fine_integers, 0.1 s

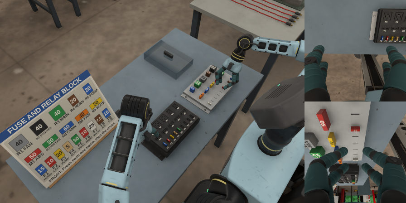R 349 -351 88, 0 46 -89, -100 1 0, 27, tips 19 -21 131, 19 22 131, -19 21 131, -19 -21 131. L 379 201 254, 0 0 -100, 0 -100 0, 112, tips 19 66 131, 19 -66 131, -19 -66 131, -19 66 131. Base. Camera 96 441 1026, 39 -42 -82, -75 -66 -2
34938,-35117,8807,-19430,19622,4762,2662,1872,-2121,13078,1857,2162,13076,-1857,2093,13070,-1857,-2104,13095,37860,20120,25432,-31413,-13,23,11170,1856,6610,13104,1857,-6604,13106,-1857,-6605,13106,-1857,6614,13101,0,0,0

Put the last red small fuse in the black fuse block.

34876,-36683,5725,-19501,19690,4670,2720,1867,-2124,13075,1857,2188,13076,-1857,2036,13031,-1857,-2124,13056,37882,20130,25409,-31408,-13,31,11170,1856,6610,13104,1857,-6604,13106,-1857,-6605,13106,-1857,6614,13101,0,5,1
